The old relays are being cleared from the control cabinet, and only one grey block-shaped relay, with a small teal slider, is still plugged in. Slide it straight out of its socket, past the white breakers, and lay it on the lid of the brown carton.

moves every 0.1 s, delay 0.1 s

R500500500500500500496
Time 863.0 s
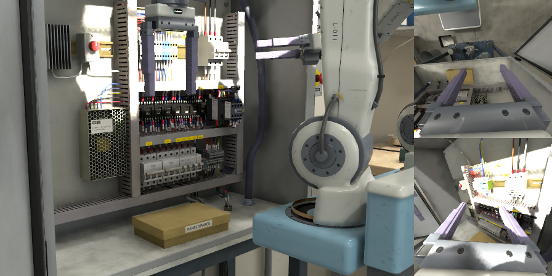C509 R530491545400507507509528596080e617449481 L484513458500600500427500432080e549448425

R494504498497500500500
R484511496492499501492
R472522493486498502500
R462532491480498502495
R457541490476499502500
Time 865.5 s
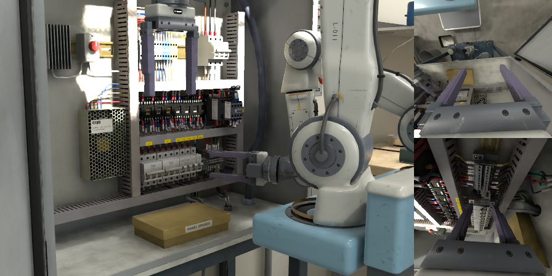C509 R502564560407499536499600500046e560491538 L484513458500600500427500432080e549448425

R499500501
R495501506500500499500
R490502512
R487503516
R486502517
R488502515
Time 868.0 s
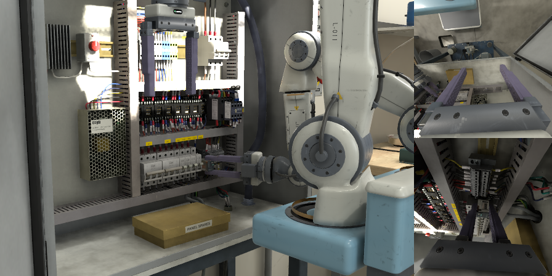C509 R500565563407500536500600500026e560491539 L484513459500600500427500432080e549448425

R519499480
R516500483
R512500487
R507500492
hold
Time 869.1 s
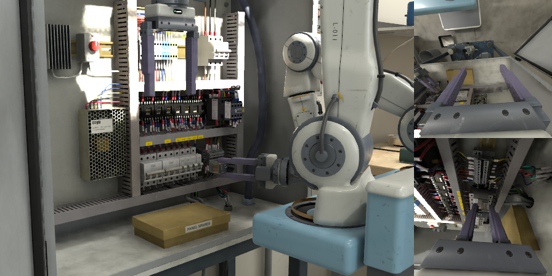C509 R507565555407500536501600501026e559492539 L484513458500600500427500432080e549448425

R481500483521490492500
R478501482522490491500
R478502481523489491500
R477503481523489491500
R477503480523489491500
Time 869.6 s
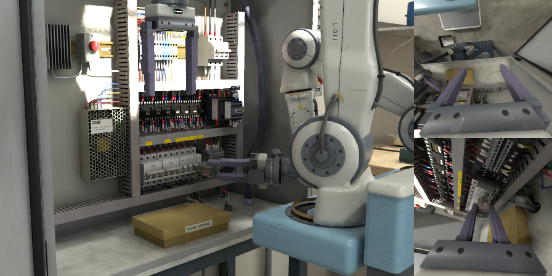C509 R500565549403503525510595529026e558490536 L484513458500600500427500432080e549448425

R477504480523490491500
R478505481523490491500
R478506481523489491500
R479507481523489491500
R479508481523489491500
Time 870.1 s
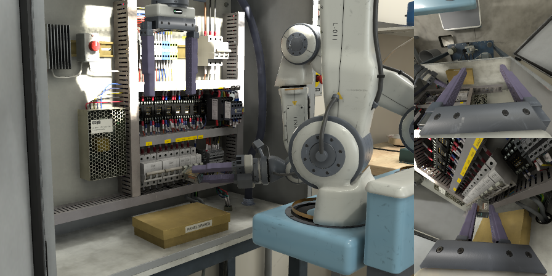C509 R491567541401510512515580559026e557487531 L484513458500600500427500432080e549448425

R479509481523490491500
R479511482523490491500
R480513482523490491500
R481515483523489491500
R482517484523489491500
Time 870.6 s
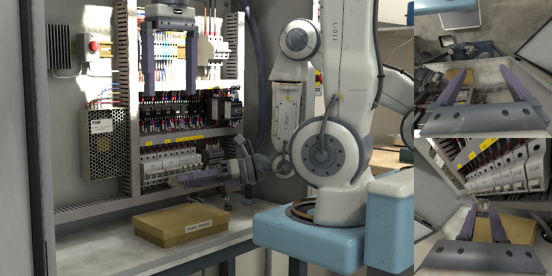C509 R482571534402520502513555582026e555485526 L484513458500600500427500432080e549448425

R484519486523489491500
R487520488523490491500
R490520491523490491500
R493521493523490491500
R495519496523490491500
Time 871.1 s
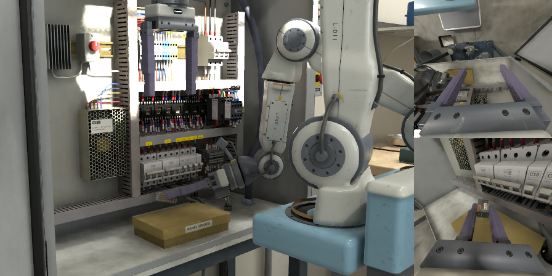C509 R476578528406533497505525597026e552486522 L484513458500600500427500432080e549448425

R497517497521490492500
R499513498515493494500
R500509499
hold
R500503500
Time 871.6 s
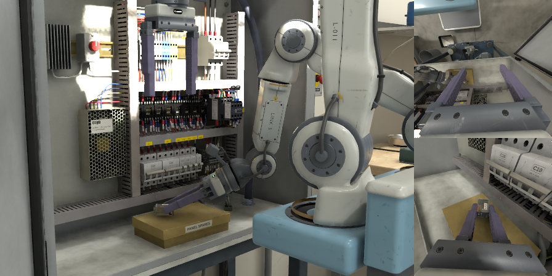C509 R475585527410543495495501600026e551487521 L484513458500600500427500432080e549448425

hold
hold
hold
hold
R500499500500500500522
hold
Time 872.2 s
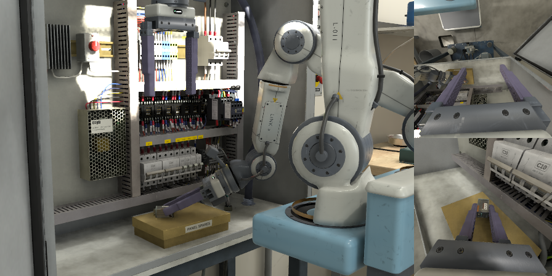C509 R475585527410544496495500600026e550487521 L484513458500600500427500432080e549448425

hold
hold
R503497500500500499500
R509491501500500497500
R519482502500500493509
R529474502501500489500
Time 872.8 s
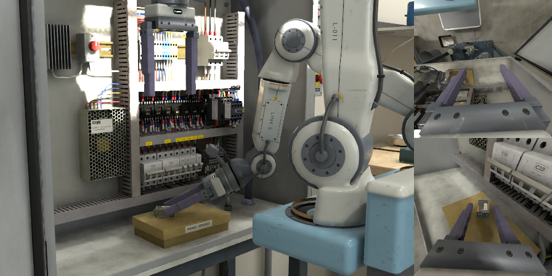C509 R475584527411544496495500600048e551486521 L484513458500600500427500432080e549448425

R537469502501500486511
R543467502501500485500
R543469503501500486512
R541473503501500488500
R531480503501500491500
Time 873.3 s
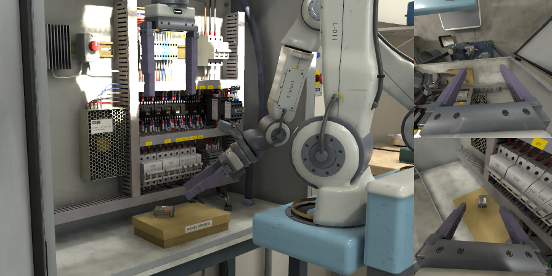C509 R489573528419559496495500600080e566468516 L484513458500600500427500432080e549448425

R520488502
hold
hold
hold
hold
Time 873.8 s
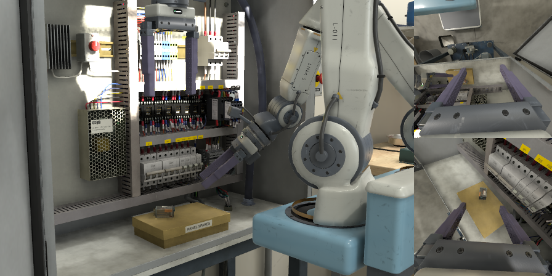C509 R497568528424565496495500600080e575461513 L484513458500600500427500432080e549448425

hold
hold
hold
hold
hold
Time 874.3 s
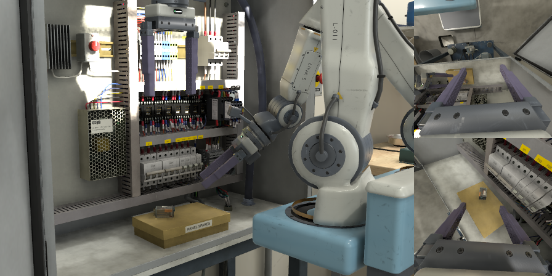C509 R497568528424565496495500600080e575461513 L484513458500600500427500432080e549448425

hold
hold
hold
hold
hold
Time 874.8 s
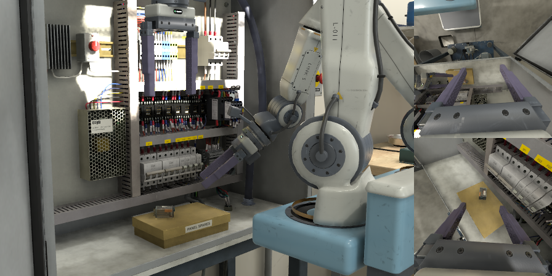C509 R497568528424565496495500600080e575461513 L484513458500600500427500432080e549448425

done
